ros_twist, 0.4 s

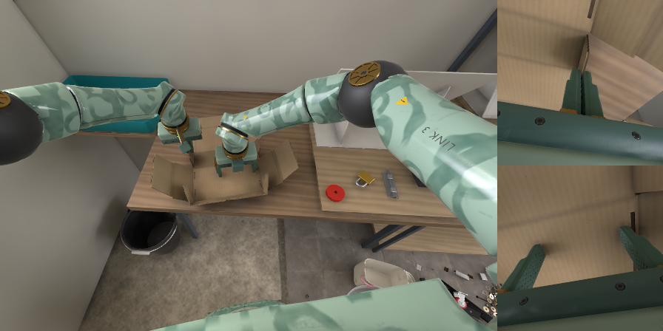R 532 -32 16, 12 0 -99, 2 -100 0, 99. L 611 111 58, 15 -3 -99, -1 100 -3, 2. Base. Head -9 54. Camera 143 -11 584, 58 -9 -81, -15 -99 0

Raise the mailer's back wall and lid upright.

right_twist: {linear: {x: 0.000, y: 0.000, z: 0.000}, angular: {x: 0.00, y: 0.00, z: 0.00}}
right_gripper: {position: 0.100}
left_twist: {linear: {x: -0.037, y: -0.003, z: 0.019}, angular: {x: -0.01, y: -0.04, z: 0.01}}
left_gripper: {position: 0.004}
cmd_vel: {linear: {x: 0.000, y: 0.000}, angular: {z: 0.000}}
head: {pan: 0.00, tilt: 0.00}
